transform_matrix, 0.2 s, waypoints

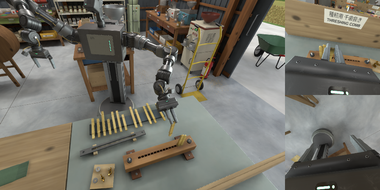R 408 -332 271, 0 0 -100, 0 -100 0, 110. L 768 576 225, 87 38 -32, 38 -92 -6, 15. Base. Camera 1182 439 769, -74 -5 -67, -9 100 3
right matrix: 1.000 0.000 0.001 0.408 0.000 -1.000 0.000 -0.332 0.001 0.000 -1.000 0.271; gripper: 0.110
left matrix: 0.317 0.378 0.870 0.768 0.069 -0.924 0.376 0.576 0.946 -0.060 -0.318 0.225; gripper: 0.015
base: 0.000 0.000 0.000

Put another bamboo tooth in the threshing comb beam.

right matrix: 1.000 0.000 0.000 0.409 0.000 -1.000 0.000 -0.333 0.000 0.000 -1.000 0.270
left matrix: 0.276 0.391 0.878 0.807 0.107 -0.920 0.376 0.604 0.955 -0.010 -0.296 0.233; gripper: 0.000
